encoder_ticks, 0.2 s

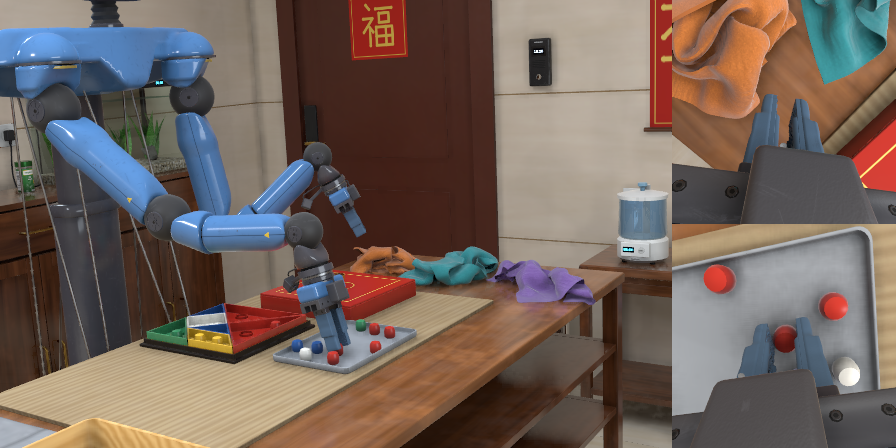R joints -9 44 49 -3 -76 10, 738 -128 859, 29 -1 -96, -2 -100 0, 22. L joints 36 2 130 0 -106 -2, 414 454 952, 35 26 -90, 55 -83 -2, 13. Torso joints 663. Base. Camera 1698 -1468 1386, -57 80 -18, 82 57 -6
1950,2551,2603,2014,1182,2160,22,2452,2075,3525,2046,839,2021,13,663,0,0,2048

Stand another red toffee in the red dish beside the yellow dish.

1949,2549,2618,2013,1169,2161,0,2452,2075,3525,2046,839,2021,13,664,0,0,2048
